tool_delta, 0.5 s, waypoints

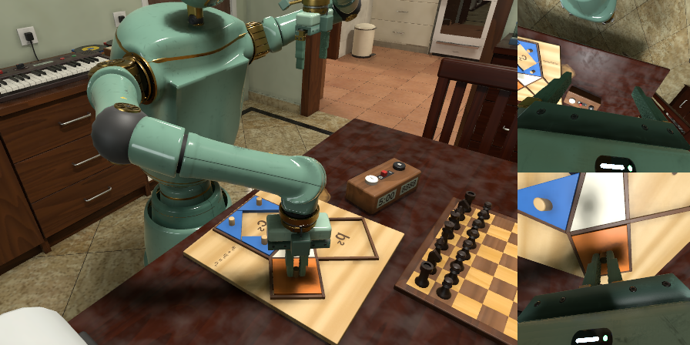R 65 551 511, 0 100 0, 100 0 4, 12. L 140 290 1018, 0 100 0, 61 0 79, 110. Base. Camera 592, -1 54 84, 100 1 0

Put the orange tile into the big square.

R506498470500500500488 L500500500 B500500500
